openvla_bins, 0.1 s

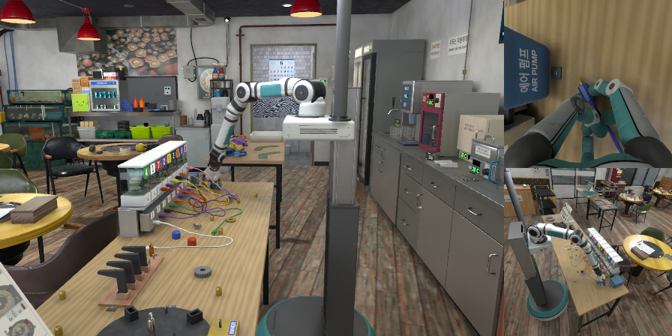R -252 113 2308, -24 74 62, 43 66 -62, 39, tips 0 28 100, 13 -3 144, 16 22 108, -16 22 108, -13 -3 144. Base. Camera 1418, -1 -98 -21

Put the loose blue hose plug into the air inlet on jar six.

128 128 128 128 128 128 62 128 128 128 128 128 128 128 128 128 128 128 128 128 128 128 128 128 128
